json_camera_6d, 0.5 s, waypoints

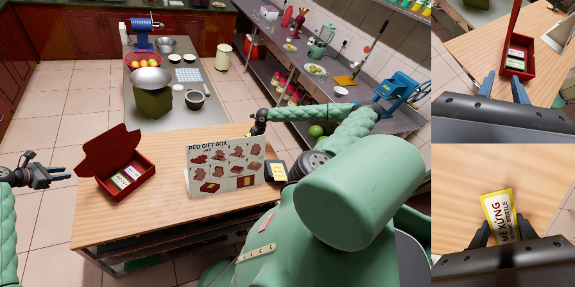R 260 -35 1398, -13 65 75, 73 -45 51, 56. L -624 121 856, 39 3 92, 78 52 -34, 36. Base. Camera 1006, 13 -65 -75
{"right": {"position": [0.260, -0.035, 1.398], "rotation": [-0.667, -0.615, 0.421, 0.735, -0.448, 0.509], "gripper": 0.056}, "left": {"position": [-0.624, 0.121, 0.856], "rotation": [0.493, -0.851, -0.182, 0.780, 0.525, -0.341], "gripper": 0.036}, "base": [0.000, 0.000, 0.000]}

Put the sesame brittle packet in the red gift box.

{"right": {"position": [0.262, -0.041, 1.392], "rotation": [-0.669, -0.612, 0.421, 0.733, -0.448, 0.513], "gripper": 0.054}, "left": {"position": [-0.624, 0.121, 0.856], "rotation": [0.493, -0.850, -0.185, 0.780, 0.526, -0.339], "gripper": 0.036}, "base": [0.000, 0.000, 0.000]}
